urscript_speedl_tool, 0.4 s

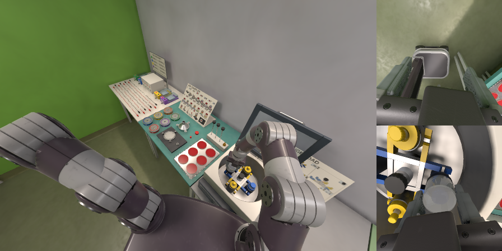R 281 765 358, 0 100 0, -91 0 42, 54. L -424 665 202, -1 100 0, 43 0 90, 94. Base. Camera 1732, 0 73 68, 100 0 0

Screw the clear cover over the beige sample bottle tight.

speedl(in_tool([-0.001, -0.002, 0.000, -0.01, 0.01, 0.23]), a=5) # right
rq_move(122) # right
speedl(in_tool([0.000, 0.000, 0.000, 0.00, 0.00, 0.00]), a=5) # left
rq_move(0) # left
set_base([0.000, 0.000, 0.000])
